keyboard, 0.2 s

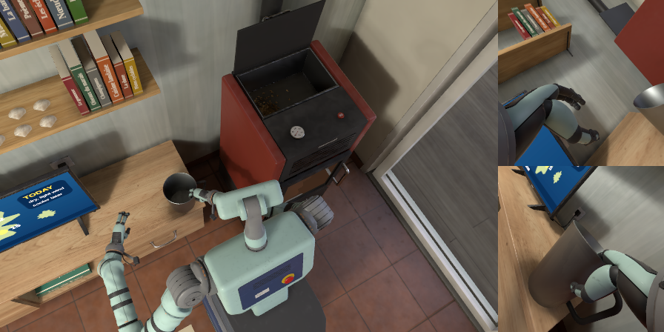R -111 1698 622, -29 94 15, -83 -33 45, 9, tips 14 31 101, 22 54 105, 5 51 103. L -353 1510 445, 10 74 67, 11 66 -74, 50, tips 12 -8 104, 20 -71 105, 5 -70 105. Camera 1810, 7 90 42, 100 -8 0

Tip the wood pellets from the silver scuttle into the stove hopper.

R> d1 r6 e1 l1 z24 thumb 0 -14 2 index -1 12 0 middle 0 11 2 L> x1
